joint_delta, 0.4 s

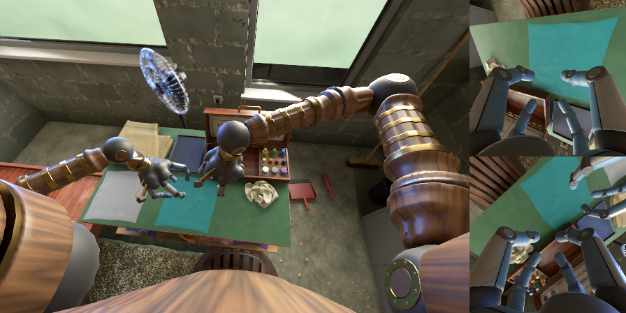R joints 21 83 -102 135 68 -78 110, 399 83 1080, 7 20 -98, 99 8 9, 51, tips 0 -36 179, 35 0 178, 0 35 179, -35 0 178. L joints 93 73 -117 136 77 -67 -4, 391 268 985, -1 -41 -91, -68 67 -29, 79, tips 0 49 179, 49 0 179, 0 -49 179, -49 0 179. Torso joints 476. Camera 103 6 1707, 53 4 -85, 7 -100 0

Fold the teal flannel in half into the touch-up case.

R475473439468433566359515t500492500i509500500m500509500r491500500 L503506473490462498491505t500502500i502500500m500497500r498500500
